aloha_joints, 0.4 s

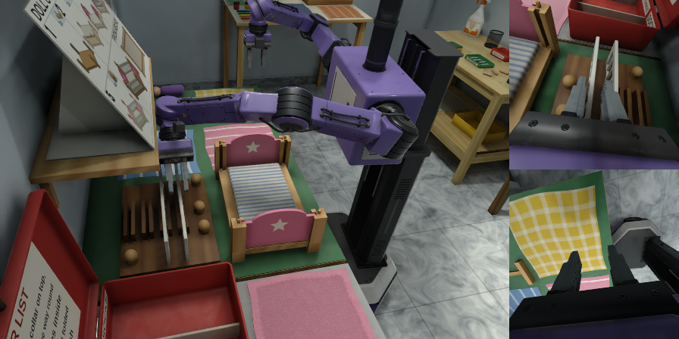R joints 118 92 87 127 -18 -143 -1, 349 -370 162, 0 0 -100, -100 -9 0, 43. L joints 111 3 38 49 48 132 76, 628 284 122, -9 81 -57, 99 11 0, 26. Torso joints 584. Base. Camera 561 1030 793, -13 -76 -63, -99 12 5
[1.945, 0.059, 0.666, 0.862, 0.842, 2.301, 1.333, 0.28, 2.066, 1.612, 1.515, 2.221, -0.322, -2.504, -0.012, 0.46, 0.584, 0.000, 0.000, 0.000]

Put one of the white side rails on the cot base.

[1.924, 0.054, 0.666, 0.848, 0.841, 2.299, 1.342, 0.28, 2.066, 1.612, 1.515, 2.221, -0.322, -2.504, -0.012, 0.46, 0.584, 0.000, 0.000, -0.001]
